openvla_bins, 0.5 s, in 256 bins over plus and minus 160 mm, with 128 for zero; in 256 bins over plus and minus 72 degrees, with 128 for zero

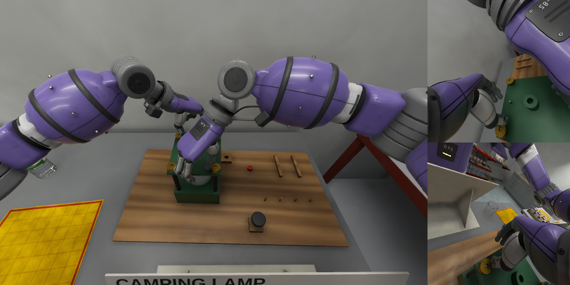R -33 68 414, -1 68 73, -82 41 -39, 34, tips 14 26 123, 24 75 126, 6 75 125, -10 40 66. L -66 -33 507, 0 68 73, -82 42 -39, 35, tips 17 -26 124, 24 -75 125, 7 -76 126, -10 -40 66. Base. Head 0 47. Camera 1288, 0 -68 -73

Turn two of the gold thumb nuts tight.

146 130 126 128 128 128 122 129 124 129 128 128 128 128 128 128 128 128 128 110 126 130 128 128 128 122 127 132 128 128 128 128 128 128 128 128 128 128 128 128 128 128 128
